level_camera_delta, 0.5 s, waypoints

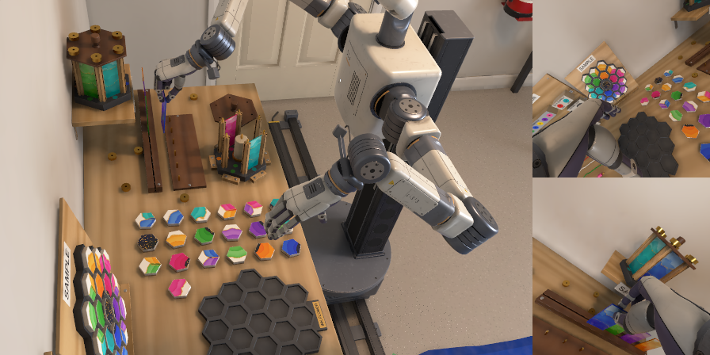R -175 995 1166, -21 98 -3, -96 -21 -19, 0, tips 15 40 124, 16 53 125, 6 44 66, -9 40 58, -21 40 53. L 159 889 686, 0 100 0, 98 0 21, 96, tips 15 12 123, 21 -106 124, 4 -106 125, -13 -107 122, -28 -104 102. Base. Camera 1197, 8 74 67, 99 -11 0

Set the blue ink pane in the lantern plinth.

R609435489504502497500t501508497i501492497m500501497r499501499l500500499 L500500500 B500500500
